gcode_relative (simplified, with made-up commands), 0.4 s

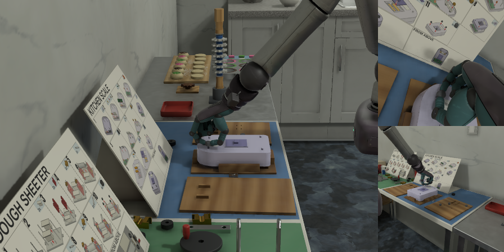R 529 214 63, 5 0 -100, 100 1 5, 3, tips 18 33 106, 18 59 108, 7 44 65, -10 41 58, -22 41 53. Base. Camera 60 1636 641, 33 -89 -33, -94 -34 -2

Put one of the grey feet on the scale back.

G91 G1 X-0.4 Y-0.7 Z-0.8 A0.0 B0.0 C0.0 S0.5
